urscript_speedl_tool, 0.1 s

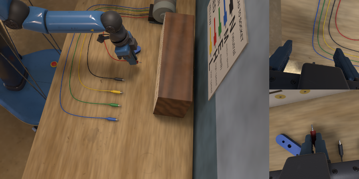R 42 903 626, 37 93 -4, -12 0 -99, 11. L -69 834 985, 0 100 0, -11 0 -99, 94. Camera 966, 5 88 48, 100 -5 0

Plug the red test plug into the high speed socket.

speedl(in_tool([0.154, -0.006, 0.069, 0.00, 0.00, 0.00]), a=5) # right
rq_move(254) # right
speedl(in_tool([0.001, 0.000, 0.000, 0.00, 0.00, 0.00]), a=5) # left
rq_move(0) # left
